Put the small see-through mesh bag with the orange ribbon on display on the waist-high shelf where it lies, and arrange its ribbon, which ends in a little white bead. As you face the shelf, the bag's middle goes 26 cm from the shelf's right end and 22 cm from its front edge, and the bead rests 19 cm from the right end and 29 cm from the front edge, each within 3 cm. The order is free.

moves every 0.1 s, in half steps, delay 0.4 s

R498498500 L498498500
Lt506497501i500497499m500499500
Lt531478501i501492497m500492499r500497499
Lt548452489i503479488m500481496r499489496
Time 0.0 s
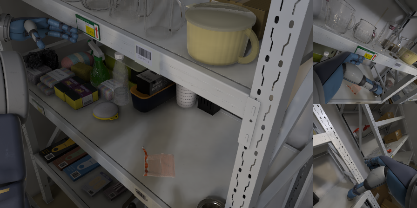C535 R492628329541518589591489460081t513490603i518589604m503590605r489590602e442558339 L440582430581521445445495417081t513510603i518411604m503411605r489410602e332560376

Lt542431472i504474481m500470487r497477488
Lt509426461i504478481m500472483r496475483
Lt488447469i502488488m500485490
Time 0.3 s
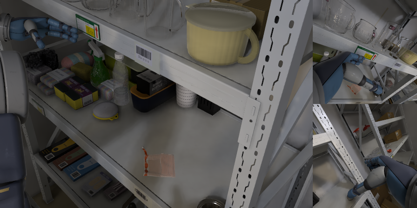C535 R492628329541518589591489460081t513490603i518589604m503590605r489590602e442557339 L440582430581521445445495417081t517508604i518409604m503410605r489410602e332560376

Li501495495m501489492r499493493
R500500500 Lt490492496i499500500m501492494
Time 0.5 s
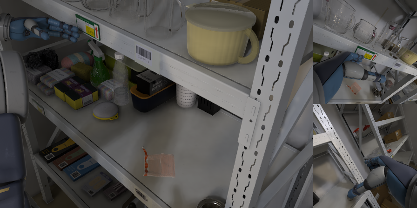C535 R492628329541518589591489460081t513490603i518589604m503590605r489590602e442557339 L440582430581521445445495417071t553480600i520397597m503396603r489402600e332560376

Lt495505505i495515511m500510504r500507507
Lt493518510i492543520m500552503r502544517
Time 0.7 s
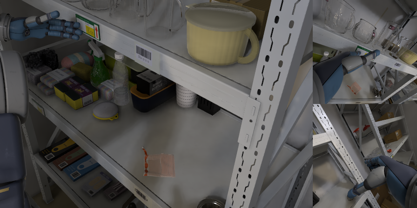C535 R492628329541518589591489460081t513490603i518589604m503590605r489590602e442557339 L439582429581521445445495417032t565431572i521386589m503386598r486385588e332560375

Lt485530509i494565514m502575477r505577498
Lt475537500i498553505m502559461r506572464
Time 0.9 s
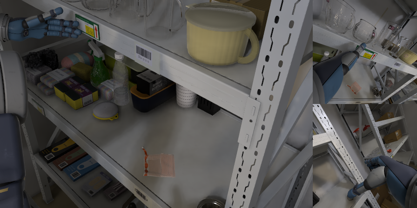C535 R492628328541518589591489460081t513490603i518589604m503590605r489590602e442558339 L439582429581521446445495416018t552416564i522385588m503385598r486381585e332560375

Lt476531494i500530498m502525466r503539456
Lt485519495
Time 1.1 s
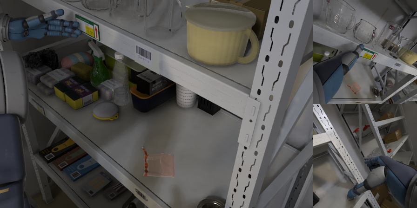C535 R492628329541518589591489460081t513490603i518589604m503590605r489590602e442558339 L439582430581521446445495416012t549418567i518395596m503392601r486386589e332560375

Lt492508497m500502494
Lt497503499i500503499m500501496r500500497
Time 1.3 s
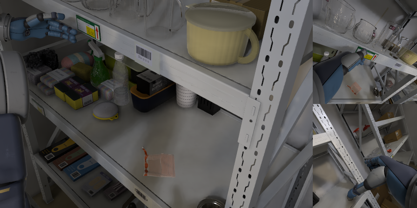C535 R492628329541518589591489460081t513490603i518589604m503590605r489590602e442558339 L440582430581521445445495417000t539437574i513438608m504452590r490445595e332560376

R498502500 L498504498t498502499i500503499
R498512500e500514500 L498512498i501503499e500514500
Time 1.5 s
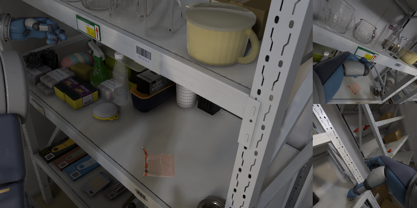C535 R492628329541518589591489460081t513490603i518589604m503590605r489590602e442558339 L440582430581521445445495417000t524457570i514454606m505462568r491466561e332560376

R498524500e498526500 L498524500e500528500
R498536500e500538500 L498536500e500538500
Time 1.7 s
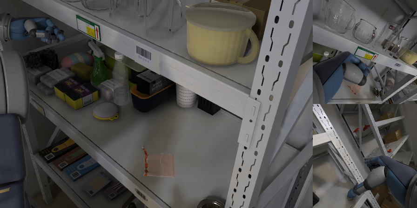C535 R492628329541518589591489460081t513490603i518589604m503590605r489590602e442558339 L440582430581521445445495417000t519461568i514456606m505463565r492466557e332560376

R498544498e506544497 L498546500i500501500e500540500
R498550498e506548495 L498550500e502542502
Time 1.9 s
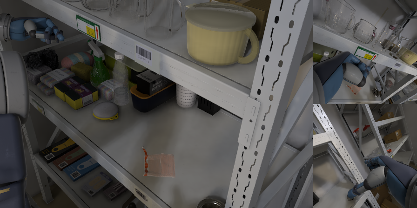C535 R492629329541518589591489460081t513490603i518589604m503590605r489590602e443559339 L440583430581521445445495417000t518462568i514458605m505464563r492466556e332561376

R498548500e504546496 L498546500e500542502
R498542500e502542498 L498542500e500542500
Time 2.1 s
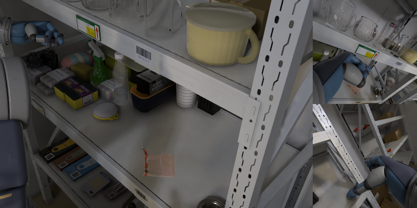C535 R492632329541518589591489460081t513490603i518589604m503590605r489590602e443563339 L440586430581521445445495417000t518463568i515459605m505464563r492466556e332565376

R500540500e500542500 L498542500e500540500
R500540500e500542500 L498542498e500542500
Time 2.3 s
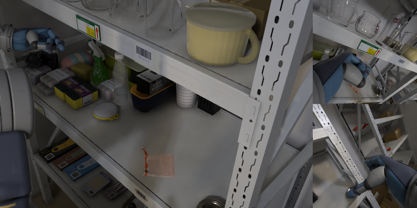C535 R492638328541518589591489460081t513490603i518589604m503590605r489590602e443568338 L440592430581521445445495417000t518463568i515459605m505464563r492466556e333569376

R498542500e500542500 L498540498e500542500
R498538500e498540502 L498536500e500542498
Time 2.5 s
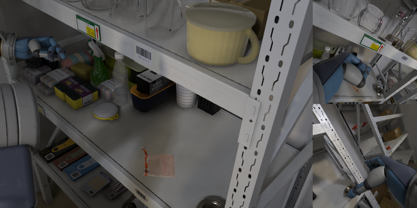C535 R492643329541518589591489460081t513490603i518589604m503590605r489590602e444573338 L440597430581521445445495417000t518463568i515460605m505464563r492466556e333574376

R498540498e500542500 L498540500e500542500
R498538498e498542500 L498540500e500542500
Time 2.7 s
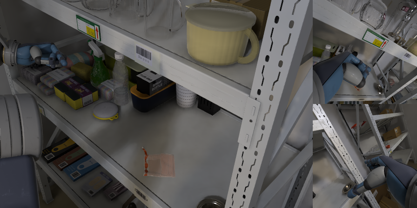C535 R492647329541518589591489460081t513490603i518589604m503590605r489590602e444577338 L440602430581521445445495417000t518463568i515460605m505464563r492466556e333578376

R498538500e498540500 L498540500e500542500
R498540500e500540500 L498540500e500540500
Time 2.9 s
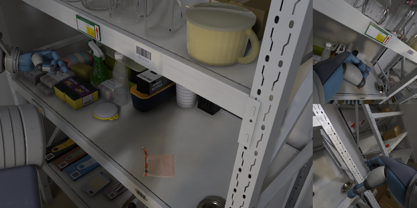C535 R492652329541518589591489460081t513490603i518589604m503590605r489590602e444581338 L440606430581521445445495417000t518463568i515460605m505464563r492466556e333583376

R498538500e500540500 L498538500e500542500
R498536500e498538504 L498536498e498542500
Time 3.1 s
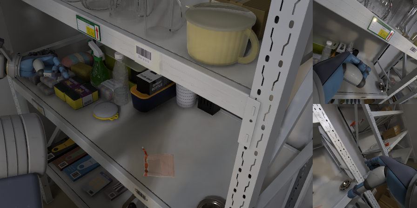C535 R492657328541518589591489460081t513490603i518589604m503590605r489590602e444586338 L440611430581521445445495417000t518463568i515460605m505464563r492466556e333587376

R500528500e491534507 L498528498e498542498
R500516500e491524507 L498516500e498530498
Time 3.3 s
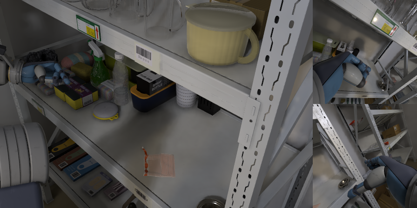C535 R492661329541518589591489460081t513490603i518589604m503590605r489590602e444590338 L440615430581521445445495417000t518463568i515460605m505464563r492466556e333592376

R498504500e496510504
Re500502498
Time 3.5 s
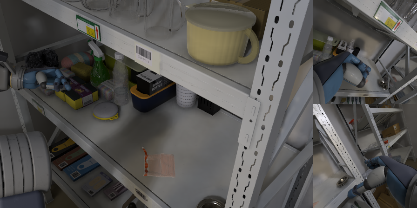C535 R492665329541518589591489460081t513490603i518589604m503590605r489590602e443595338 L440619430581521445445495417000t518463568i515460605m505464563r492466556e332596376

hold
hold
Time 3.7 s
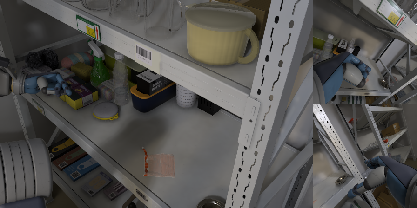C535 R492668329541518589591489460081t513490603i518589604m503590605r489590602e442597339 L440622430581521445445495417000t518463568i515460605m505464563r492466556e332600376

hold
L500500500
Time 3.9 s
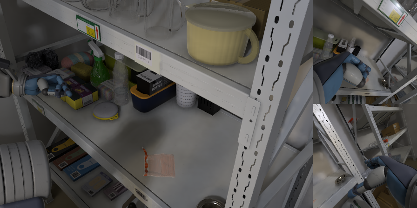C535 R492668329541518589591489460081t513490603i518589604m503590605r489590602e442597339 L439622430581521445445495417000t518463568i515460605m505464563r492466556e332600376

L502498504
L505496512500496500500e501494514
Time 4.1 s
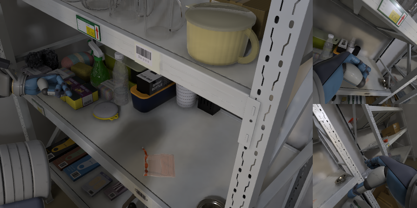C535 R492668329541518589591489460081t513490603i518589604m503590605r489590602e442597339 L439622430581521445445495417000t518463568i515460605m505464563r492466556e332600376

L512494523500492500500e500490526
L519492536500490500500e503484538
L526492546502488502500e508478551
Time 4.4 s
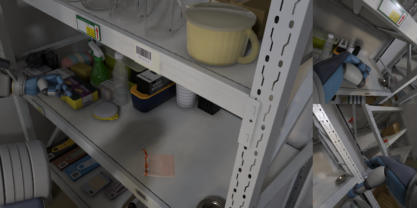C535 R492668329541518589591489460081t513490603i518589604m503590605r489590602e442597339 L440622430581521445445495417000t518463568i515460605m505464563r492466556e333600376

L535494555502484504500e513476559
L543500562501482506500e522474566
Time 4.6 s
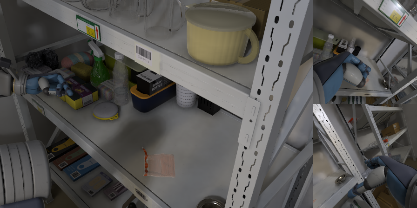C535 R492668329541518589591489460081t513490603i518589604m503590605r489590602e442597339 L441622432582521447446495416000t518463568i515460605m505464563r492466556e332598379

L550508567501480510500e532474573
L556520569503476514500e542474576
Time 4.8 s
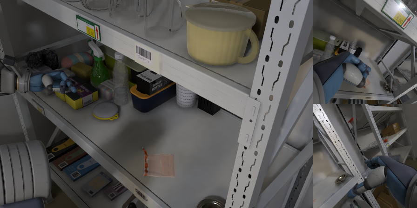C535 R492668329541518589591489460081t513490603i518589604m503590605r489590602e442597339 L443621436584522450450495414000t518463568i515460605m505464563r492466556e333596384

L562532570504474518500e554476575
L567542564504474524500e568480570
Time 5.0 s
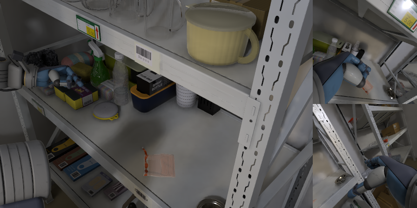C535 R492668329541518589591489460081t513490603i518589604m503590605r489590602e442598339 L448621443586524455455494411000t518463568i515460605m505464563r492466556e336593391

L569554556505474531500e581486561
L570562546509476535500e590492552
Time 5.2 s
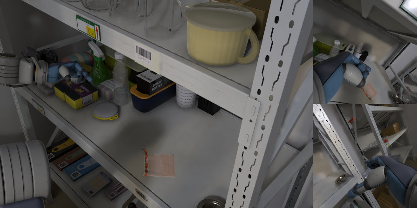C535 R492668329541518589591489460081t513490603i518589604m503590605r489590602e442597339 L454622451588528462462493408000t518463568i515460605m505464563r492466556e340590399

L567568534513476537500e597498539
L563570517514476541500
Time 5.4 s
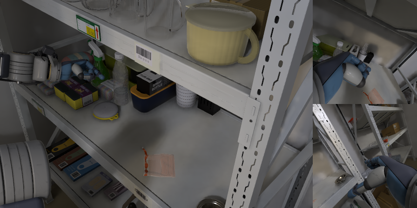C535 R492668329541518589591489460081t513490603i518589604m503590605r489590602e442597339 L461627458589535471472492404000t518463568i515460605m505464563r492466556e347588407

L556568505516478542500
L547568492518480544500e603514497
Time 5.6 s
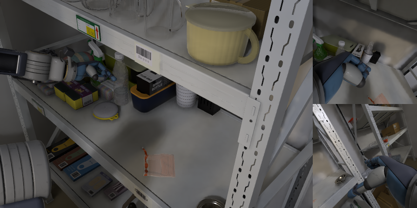C535 R492668329541518589591489460081t513490603i518589604m503590605r489590602e442598339 L469634465586547480482492402000t518463568i515460605m505464563r492466556e357587413

L540562481520482542500e598520478
L535552467521486540500e591524468
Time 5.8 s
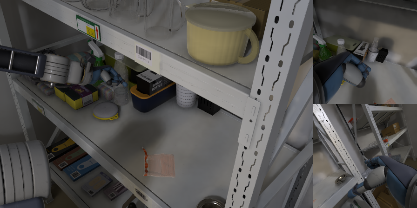C535 R492668329541518589591489460081t513490603i518589604m503590605r489590602e442598339 L476642468580560490491495401000t518463568i515460605m505464563r492466556e368587416

L525544462521486538500e582526463
L518536457521488534500e570528458
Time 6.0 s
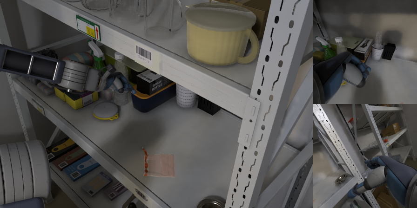C535 R492668329541518589591489460081t513490603i518589604m503590605r489590602e442597339 L481650469569572499500500400000t518463568i515460605m505464563r492466556e379589416

L514528455519490530500e560528455
L510520457518490526500e548526458
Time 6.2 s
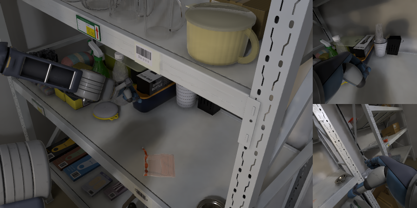C535 R492668329541518589591489460081t513490603i518589604m503590605r489590602e442598339 L485657466557582509505508400000t518463568i515460605m505464563r492466556e389591413

L505514460516492521500e538524461
L501510466513494517500e527520468
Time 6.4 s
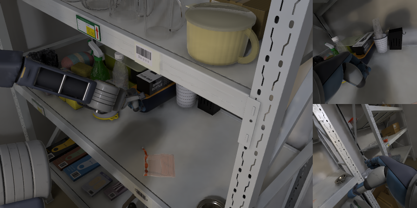C535 R492668329541518589591489460081t513490603i518589604m503590605r489590602e442597339 L488662462544588518508517402000t518463568i515460605m505464563r492466556e396594408

L500506474509496513500e518514475
L499502484505498506500
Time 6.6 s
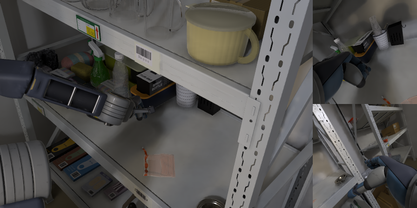C535 R492668329541518589591489460081t513490603i518589604m503590605r489590602e442597339 L489665458534590526509524403000t518463568i515460605m505464563r492466556e402597404

hold
hold
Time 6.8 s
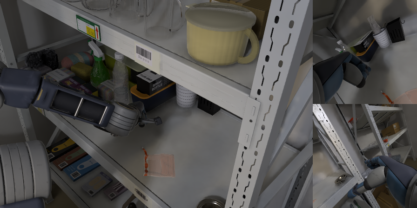C535 R492668329541518589591489460081t513490603i518589604m503590605r489590602e442598339 L489666454526591532510531405000t518463568i515460605m505464563r492466556e405599400

hold
hold
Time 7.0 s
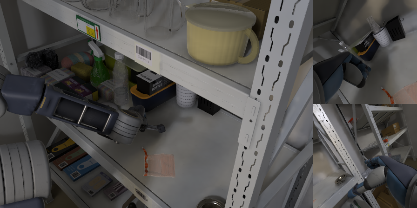C535 R492668329541518589591489460081t513490603i518589604m503590605r489590602e442597339 L489667452522591535510534406000t518463568i515460605m505464563r492466556e406600398

hold
L496498500
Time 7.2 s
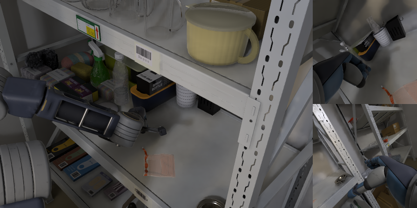C535 R492668329541518589591489460081t513490603i518589604m503590605r489590602e442598339 L489667451522591535510534407000t518463568i515460605m505464563r492466556e406600398

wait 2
L496526498
L494554495
L494566495
L496562496
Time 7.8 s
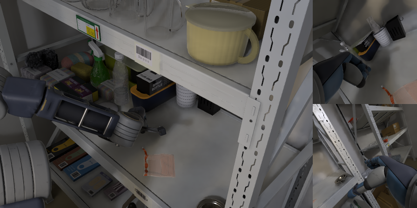C535 R492668329541518589591489460081t513490603i518589604m503590605r489590602e442598339 L489667451522591535510534407000t518463568i515460605m505464563r492466556e406600398

L498552498
L498538500
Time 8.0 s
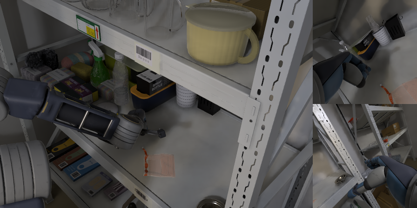C535 R492668329541518589591489460081t513490603i518589604m503590605r489590602e442598339 L489673451522591535510534407000t518463568i515460605m505464563r492466556e408602397

L496518500
hold
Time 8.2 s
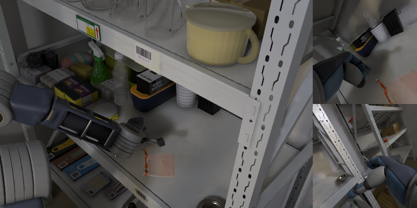C535 R492668329541518589591489460081t513490603i518589604m503590605r489590602e442598339 L489680451522591536510534407000t518463568i515460605m505464563r492466556e411604396

L498498498
hold
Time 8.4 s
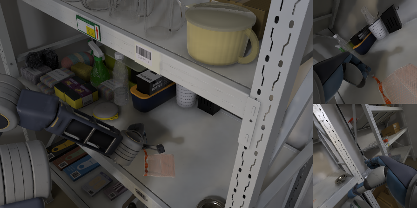C535 R492668329541518589591489460081t513490603i518589604m503590605r489590602e442598339 L489684451522591536510534407000t518463568i515460605m505464563r492466556e413605395

hold
L498502500e503504490
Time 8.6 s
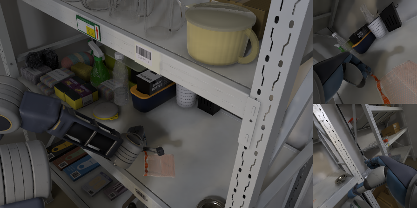C535 R492668329541518589591489460081t513490603i518589604m503590605r489590602e442598339 L488685451522591535510534407000t518463568i515460605m505464563r492466556e413606395

L496506500
L494510497
L494510497
L496510498
